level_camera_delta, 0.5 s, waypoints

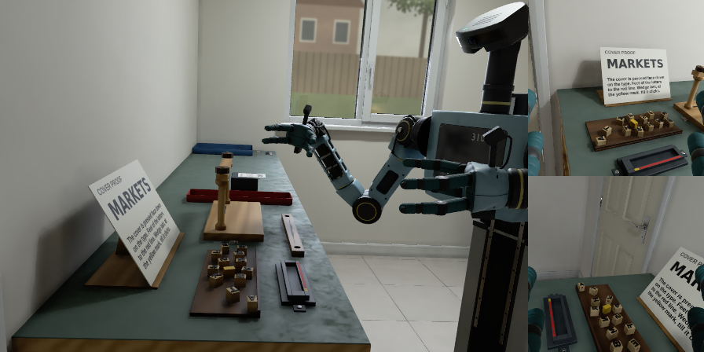R 74 117 1098, -39 7 -92, -91 -19 37, 112, tips 19 -66 131, 19 66 131, -19 66 131, -19 -66 131. L 239 126 628, -94 7 34, 34 -10 94, 112, tips 19 66 131, 19 -66 131, -19 -66 131, -19 66 131. Base. Camera 403, 1 19 98, 100 -5 0

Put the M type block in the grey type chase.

R493503498500500500500 L493503498500500499500 B600495368
